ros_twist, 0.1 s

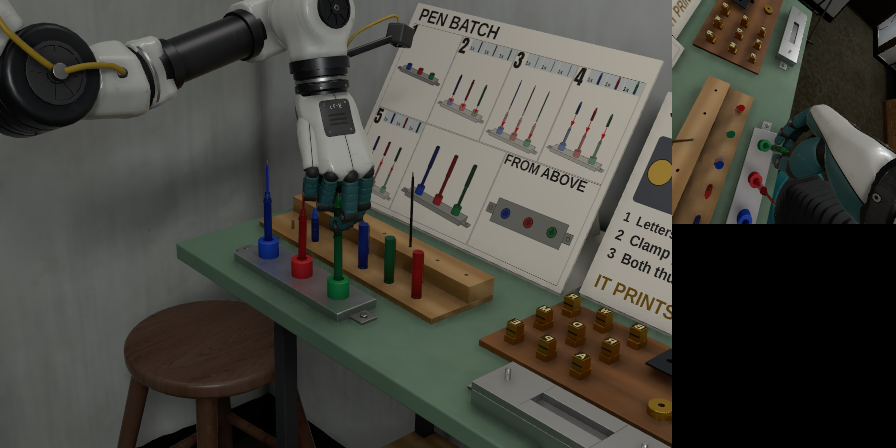R 451 -477 121, 17 26 -95, -51 -80 -31, 13, tips 15 33 124, 23 61 126, 6 60 125, -10 42 63, -22 39 58. Base. Camera -444 -1088 579, 75 52 -40, 57 -82 0

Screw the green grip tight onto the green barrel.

twist: {linear: {x: 0.003, y: 0.003, z: -0.001}, angular: {x: -0.02, y: -0.06, z: 2.16}}
gripper: {position: 0.012}
thumb: {thumb_x: 0.000, thumb_y: 0.000, thumb_z: 0.000}
index: {index_x: 0.000, index_y: 0.000, index_z: 0.000}
middle: {middle_x: 0.000, middle_y: 0.000, middle_z: 0.000}
ring: {ring_x: 0.000, ring_y: 0.000, ring_z: 0.000}
little: {little_x: 0.000, little_y: 0.000, little_z: 0.000}
cmd_vel: {linear: {x: 0.000, y: 0.000}, angular: {z: 0.00}}
